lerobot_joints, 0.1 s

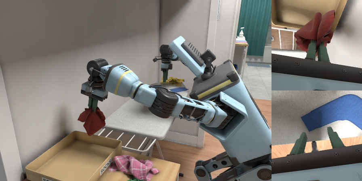R joints 151 51 -82 112 -63 109 -114, 430 -236 1031, 0 0 -100, 1 -100 0, 55. L joints 154 45 -99 55 99 -99 96, 640 442 1055, 22 -2 -97, 97 -7 22, 7. Torso joints 286. Base. Camera 162 1256 1466, 29 -90 -33, -95 -31 -1
{"right_j1.pos": 150.5, "right_j2.pos": 50.5, "right_j3.pos": -82.1, "right_j4.pos": 111.8, "right_j5.pos": -63.1, "right_j6.pos": 108.6, "right_j7.pos": -113.8, "right_grip.pos": 50, "left_j1.pos": 153.6, "left_j2.pos": 45.3, "left_j3.pos": -98.7, "left_j4.pos": 55.3, "left_j5.pos": 98.9, "left_j6.pos": -98.6, "left_j7.pos": 95.9, "left_grip.pos": 7, "t1.pos": 286.1, "forward.pos": 0.0, "left.pos": 0.0, "turn_left.pos": 0.0}

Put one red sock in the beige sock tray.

{"right_j1.pos": 150.5, "right_j2.pos": 50.5, "right_j3.pos": -82.1, "right_j4.pos": 111.8, "right_j5.pos": -63.1, "right_j6.pos": 108.6, "right_j7.pos": -113.8, "right_grip.pos": 50, "left_j1.pos": 152.1, "left_j2.pos": 45.1, "left_j3.pos": -98.6, "left_j4.pos": 52.4, "left_j5.pos": 97.8, "left_j6.pos": -96.9, "left_j7.pos": 93.1, "left_grip.pos": 4, "t1.pos": 286.1, "forward.pos": 0.0, "left.pos": 0.0, "turn_left.pos": 0.0}
